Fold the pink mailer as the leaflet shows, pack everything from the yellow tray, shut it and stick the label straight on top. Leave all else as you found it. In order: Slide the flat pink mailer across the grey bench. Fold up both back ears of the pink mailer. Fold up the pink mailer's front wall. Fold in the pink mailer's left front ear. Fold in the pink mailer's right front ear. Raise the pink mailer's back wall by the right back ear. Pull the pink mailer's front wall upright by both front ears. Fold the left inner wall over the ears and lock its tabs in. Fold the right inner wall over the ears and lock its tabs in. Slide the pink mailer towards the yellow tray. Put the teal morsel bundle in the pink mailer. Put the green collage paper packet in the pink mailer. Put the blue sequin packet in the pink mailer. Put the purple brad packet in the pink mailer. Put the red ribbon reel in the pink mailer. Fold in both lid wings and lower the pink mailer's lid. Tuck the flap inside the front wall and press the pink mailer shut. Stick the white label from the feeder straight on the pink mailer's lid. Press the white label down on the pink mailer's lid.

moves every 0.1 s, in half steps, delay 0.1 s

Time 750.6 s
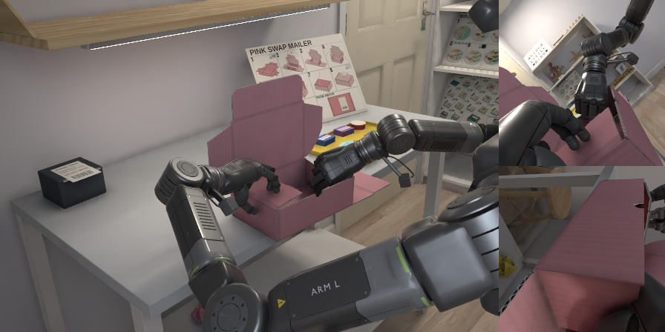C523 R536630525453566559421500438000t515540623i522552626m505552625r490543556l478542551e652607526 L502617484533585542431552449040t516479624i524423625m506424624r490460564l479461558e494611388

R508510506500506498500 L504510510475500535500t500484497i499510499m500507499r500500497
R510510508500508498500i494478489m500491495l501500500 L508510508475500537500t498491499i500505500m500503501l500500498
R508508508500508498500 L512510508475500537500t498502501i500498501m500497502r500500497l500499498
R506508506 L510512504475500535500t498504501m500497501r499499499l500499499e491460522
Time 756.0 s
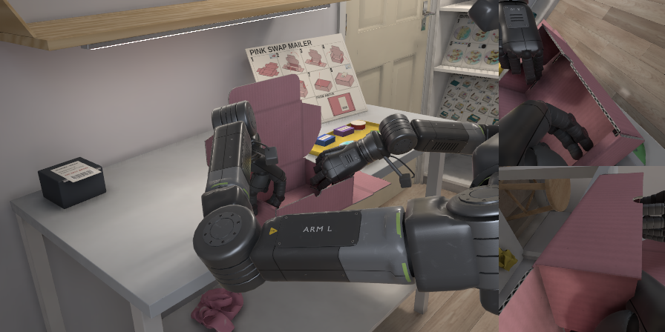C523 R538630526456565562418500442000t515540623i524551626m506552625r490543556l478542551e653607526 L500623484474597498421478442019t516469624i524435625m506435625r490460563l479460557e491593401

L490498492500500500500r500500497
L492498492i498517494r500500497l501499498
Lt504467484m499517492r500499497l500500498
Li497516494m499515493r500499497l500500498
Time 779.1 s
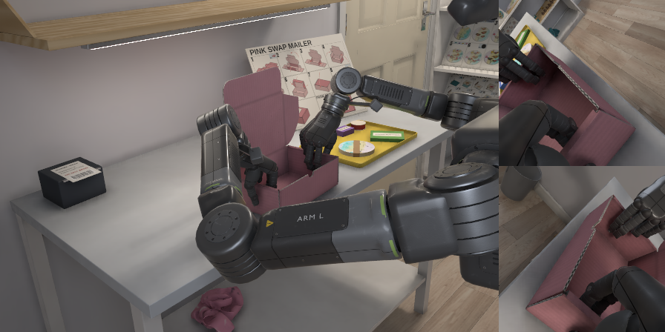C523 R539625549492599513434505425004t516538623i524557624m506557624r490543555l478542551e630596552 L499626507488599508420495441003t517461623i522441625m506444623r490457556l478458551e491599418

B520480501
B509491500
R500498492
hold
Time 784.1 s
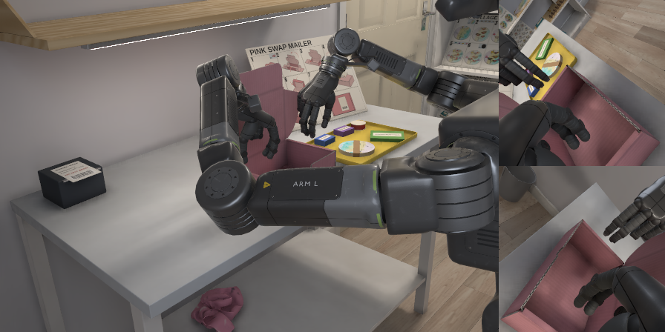C523 R539604555492599513434505425053t515513625i524581625m506580625r490540567l479539560e626586560 L500604513488599508420495441050t515486624i524421625m507421625r490460567l478461560e490588429

Rt499459486i497542484m499537490r494547548l496524541
Rt500465483m498535487r497578536l490563537
Rt501479485i498518489m498526487r500574509l487582506
Rt501491492r502544492l494562484
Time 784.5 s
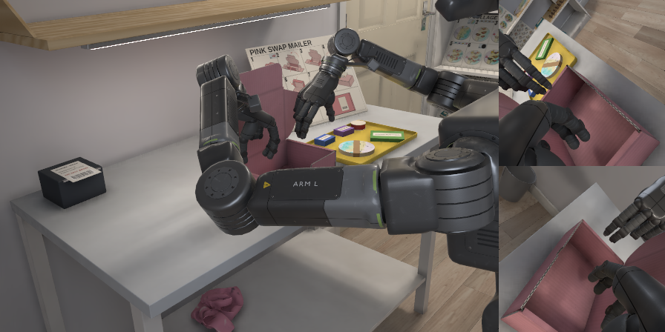C523 R539604555492599513434505425096t514469612i521625611m505620615r485598617l472579606e626586560 L500604513488599508420495441050t515486624i524421625m507421625r490460567l478461560e490588429

Rr502516493l499526484
Ri500499500m500501500r500507497l503506494
R519502523498506500500t500505505i500493506m500493506r500496504l504493507
R548506561494514498500t500511509i500488510m500488510r500491508l503492508
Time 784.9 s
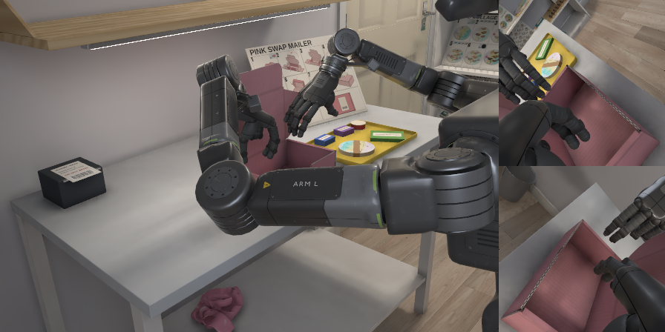C523 R539604555492599513434505425096t515464607i521629608m504629609r488627607l469622587e626586561 L500604513488599508420495441050t515486624i524421625m507421625r490460567l478461560e490588429

R575512590490522496500t500512509i500489509m500489509r500493506l501497503e562500510
R583516593490524496500t500506505i500499500m500499500r500497503l500499501e564500508
R587520589490524496500t500510504i500495501m500498499r500498501l500499501e564504506
R587526583490522496500t500498498i500498502m500498501e560508502
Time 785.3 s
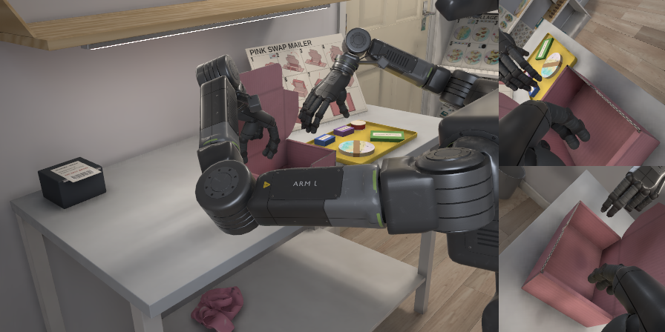C523 R553607572496600508424502435096t515476617i521620615m504620617r488620614l471616593e640587562 L500604514488599508420495441050t515486624i524421625m507421625r490460567l478461560e490588429

R589532579490522496500t500498498i500498502e560508500
R590536573490522496500t500499500m500500501
R572528552492518496500t500511505i500496501m500498500
R537514525t500501501i500499501m500499501
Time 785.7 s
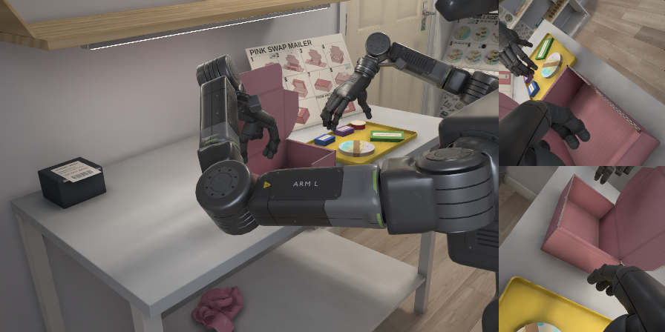C523 R571614588499600501415500448096t515477617i521617617m504618618r488618615l472614595e652589562 L500604514488599508420495441050t515486624i524421625m507421625r490460567l478461560e490588429

Rt500502501i500499501m500499501
Rt500508502i500496502m500497501
Rt500499500i500499500m501500500
Rt500495498i500502499m500501500
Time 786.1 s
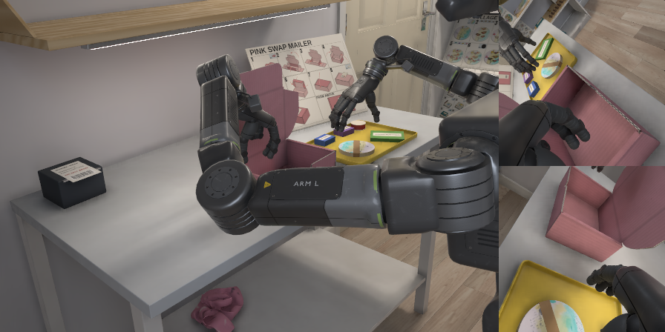C523 R573615590500600500414500450096t515485620i521613619m504615619r488618615l472614595e652589562 L499604513488599508420495441050t515486624i524421625m507421625r490460567l478461560e490588429

hold
R500516498
R498546500502500500500
R498562500
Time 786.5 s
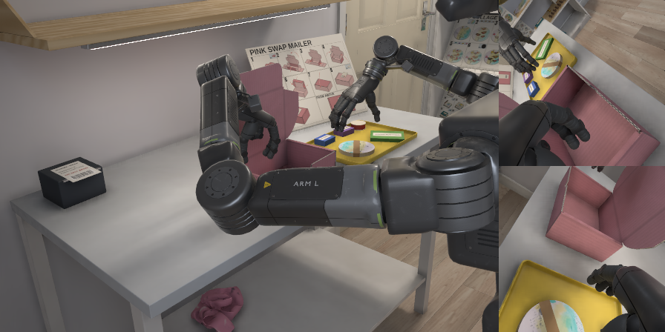C523 R573617590500600500414500450096t515477617i521616618m504617619r488618615l472614595e652590562 L500604514488599508420495441050t515486624i524421625m507421625r490460567l478461560e490588430

R498556500
R498546498
R500540498
R502528496
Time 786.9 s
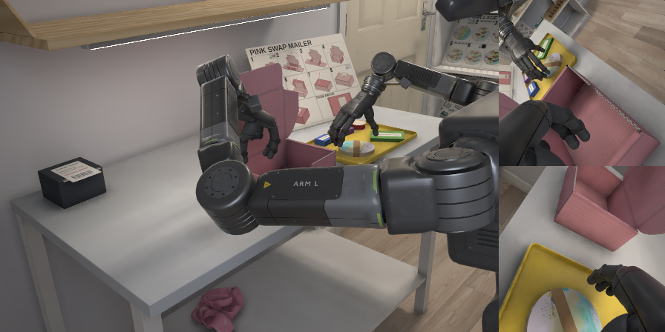C523 R573629591500600500414500450096t515477617i521616618m504617619r488618615l472614595e653595561 L500604514488599508420495441050t515486624i524421625m507421625r490460567l478461560e490588430

hold
R500500498
Rl500499501
Rt500506504i500494504m500494504r500494504l500494504
Rt500511506i500489507m500488506r500489507l500489508
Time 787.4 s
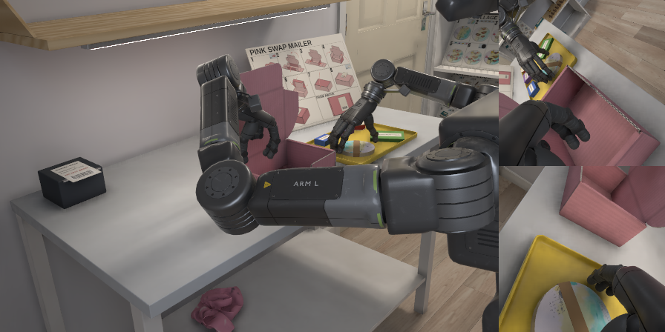C523 R573631591500600500414500450096t515477617i521616618m504617619r488618615l472614595e653596560 L500604514488599508420495441050t515486624i524421625m507421625r490460567l478461560e490588430

Rt500511506i500488507m500488506r500488506l500490507
Rt500510504i500487504m500488503r500488503l500490506
Rt500511502i500499500m500488501r500488501l501491505
Rt500504501m500489500r500488500
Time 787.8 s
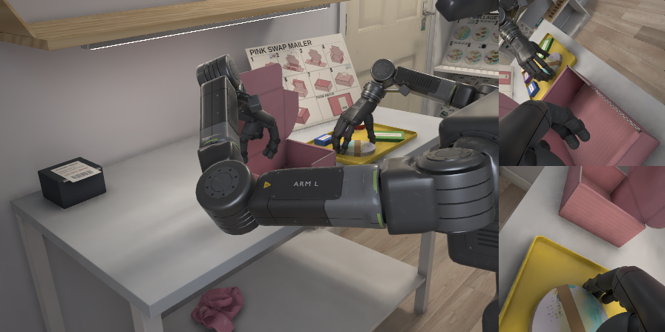C523 R573631590499600500414500450096t515487623i521603625m504604625r488603622l472601604e653595560 L500604513488599508420495441050t515486624i524421625m507421625r490460567l478461560e490588429

R502500498i500499500m500502500r500497500l500499501
Rt500515504i500491503m500499501
Rt500529505i500486504m500496501
Rt501537505i500482504m500492501
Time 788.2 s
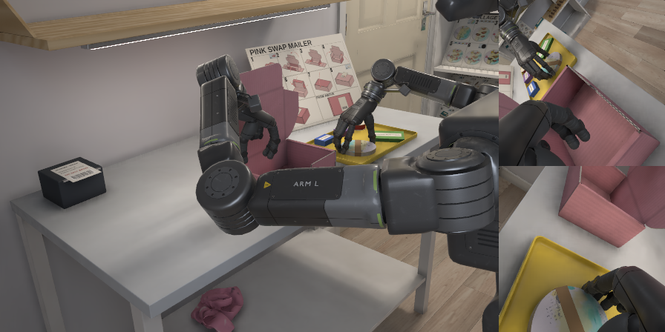C523 R573631591499600500414499450096t514489623i521603625m504602625r488597622l472597606e653595560 L500604514488599508420495441050t515486624i524421625m507421625r490460567l478461560e490588430

Rt502535504m500491501
R500502496500500498500t502535504i499479504m500489501r500499500l501500500
Rm500489500
hold
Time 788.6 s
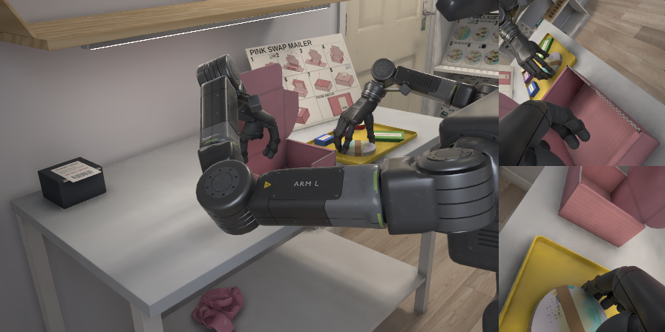C523 R573631591500600500413500450096t514491624i521603625m504601626r488597622l473597606e653595560 L500604514488599508420495441050t515486624i524421625m507421625r490460567l478461560e490588430

R500494498
R500482498
R500464498
R500444496
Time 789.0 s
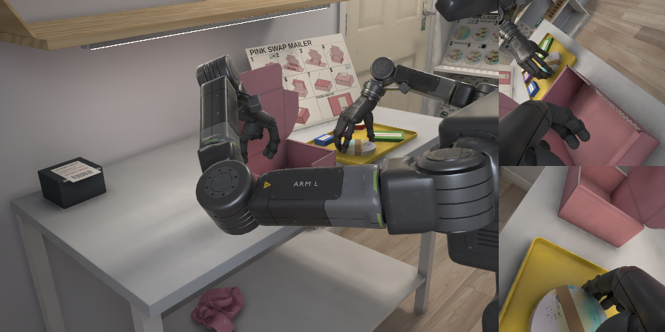C523 R573628591500600500414500450096t515491624i521603625m504601625r488597622l473597606e653594561 L500604514488599508420495441050t515486624i524421625m507421625r490460567l478461560e490588430

R500434496e494470506
R500430496
R500444496
hold
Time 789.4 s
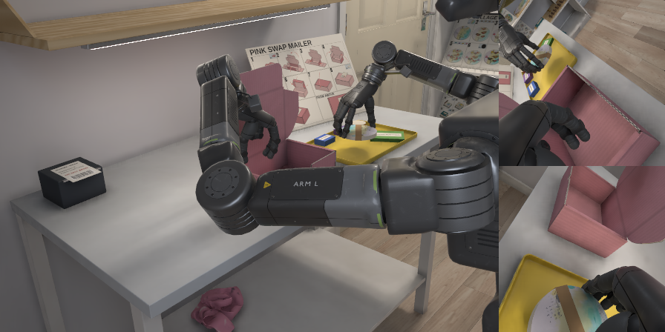C523 R573616590500600500414500450096t515491624i521603625m504601625r488597622l473597606e652589562 L500604513488599508420495441050t515486624i524421625m507421625r490460567l478461560e490588429

R500492498
hold
R500496498
hold
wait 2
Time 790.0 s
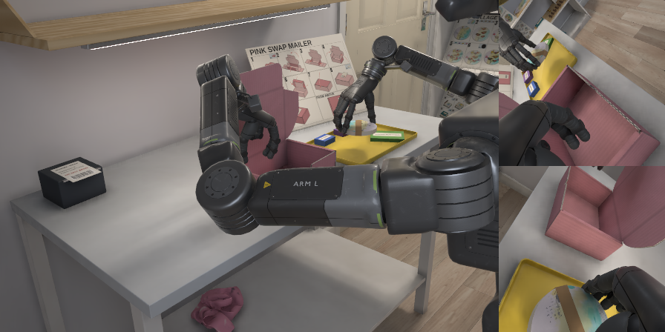C523 R573615591500600500414500450096t515491624i521603625m504601625r488597622l473597606e651589562 L500604514488599508420495441050t515486624i524421625m507421625r490460567l478461560e490588430

R498496496
hold
hold
hold
R471476467500498500500 L465484463
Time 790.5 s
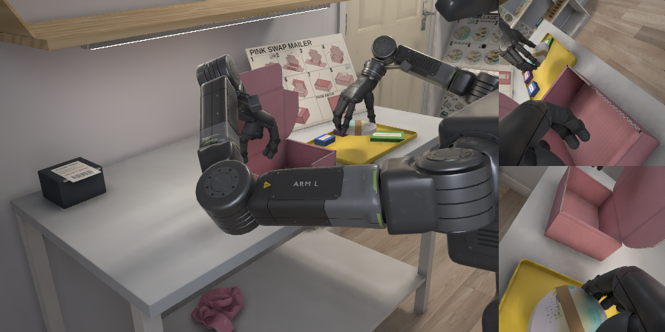C523 R573615590500600500414500450096t515491624i521603625m504601625r488597622l473597606e651588562 L500604514488599508420495441050t515486624i524421625m507421625r490460567l478461560e490588430

R440458434500494500500 L432470428e480482447
R417446413502492500500 L409460405
R417450411502492500500t502533504i498479504m501490501l499500500 L415464411
R417460413500492500500 L446476444
